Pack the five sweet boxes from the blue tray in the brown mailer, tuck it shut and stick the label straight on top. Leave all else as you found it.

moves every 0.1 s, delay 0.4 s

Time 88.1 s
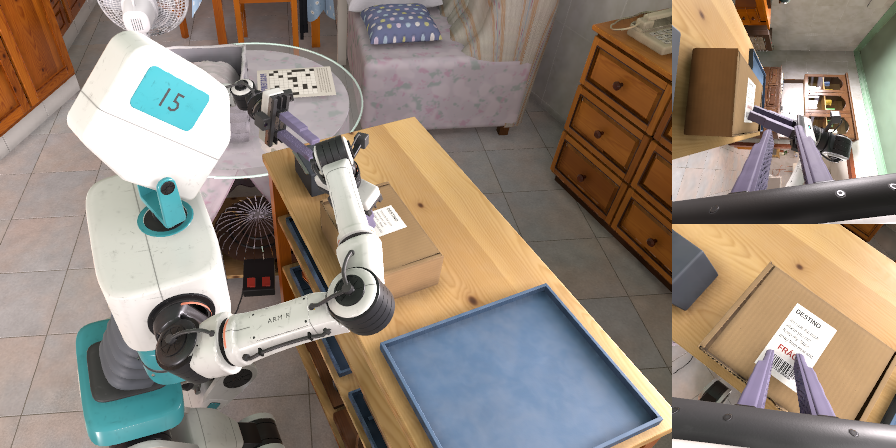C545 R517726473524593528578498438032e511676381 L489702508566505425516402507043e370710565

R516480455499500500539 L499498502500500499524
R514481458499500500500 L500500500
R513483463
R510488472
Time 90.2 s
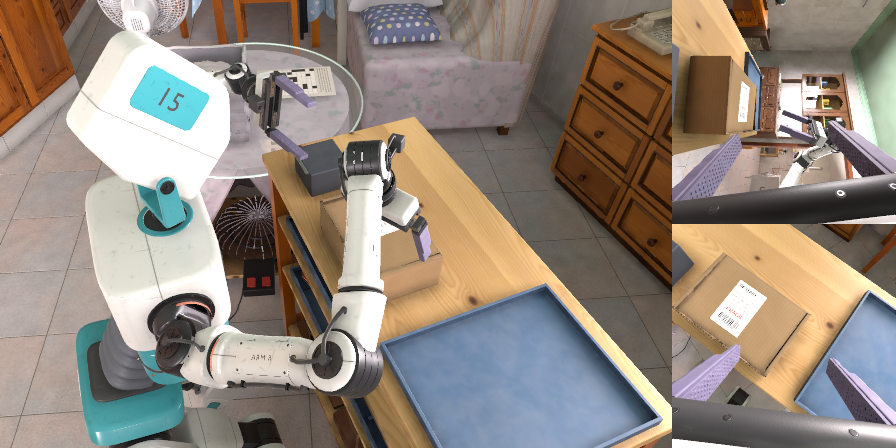C545 R530702438524593528578498438128e505675353 L485696515566505425515401507128e367708564

hold
hold
hold
hold
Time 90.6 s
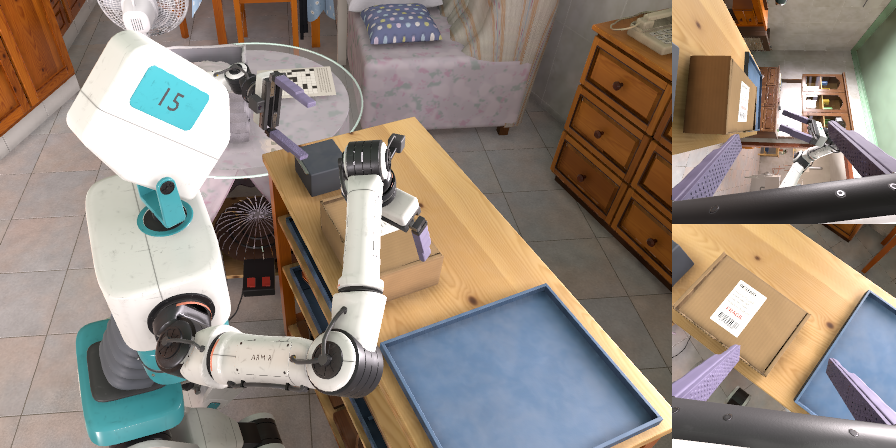C545 R530702438524593528578498438128e505675353 L485696515565505425515401507128e367708564

hold
hold
hold
hold
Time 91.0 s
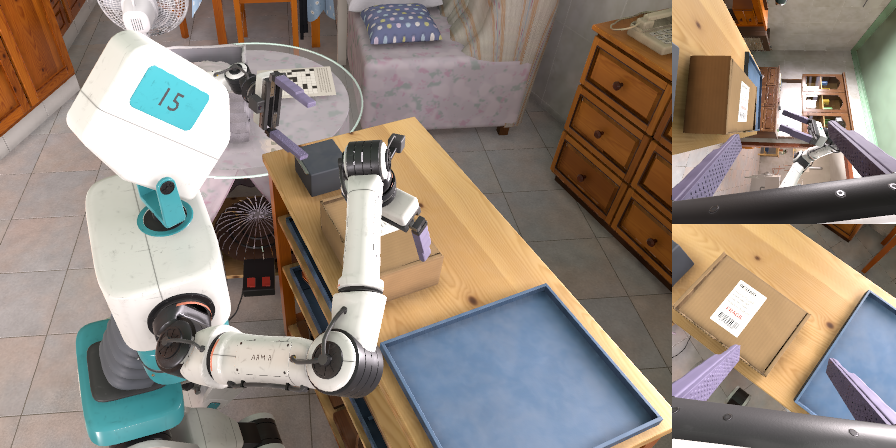C545 R530702438524593528578498438128e505675353 L485696515565505425515401507128e367708564

done
